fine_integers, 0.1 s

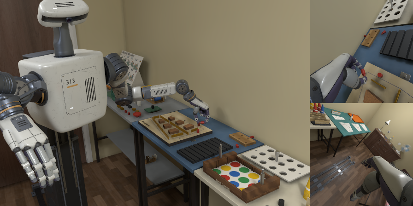R 444 -368 369, 0 0 -100, 100 0 0, 96, tips 15 -12 123, 21 106 124, 4 106 125, -13 107 122, -28 104 102. L 231 681 67, -1 0 -100, -80 -60 1, 12, tips 15 -28 124, 15 -67 125, 6 -44 66, -10 -42 59, -21 -41 53. Base. Camera 1075 -665 751, -62 71 -34, 76 65 -5
44391,-36814,36930,22202,22221,30,9600,1493,-1202,12307,2112,10564,12424,394,10632,12533,-1255,10668,12163,-2814,10436,10223,23144,68136,6680,27995,-14096,-83,1243,1525,-2801,12397,1539,-6663,12524,631,-4425,6633,-978,-4157,5929,-2146,-4061,5337,0,0,0

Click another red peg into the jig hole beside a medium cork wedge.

44454,-36825,36882,22203,22222,5,9600,1492,-1200,12307,2112,10562,12425,393,10631,12533,-1256,10666,12164,-2815,10434,10224,17454,70114,7043,26089,-17395,-14,0,1536,-3287,12285,1581,-6256,12444,628,-4441,6645,-991,-4102,5980,-2121,-4062,5326,6,-1,-3
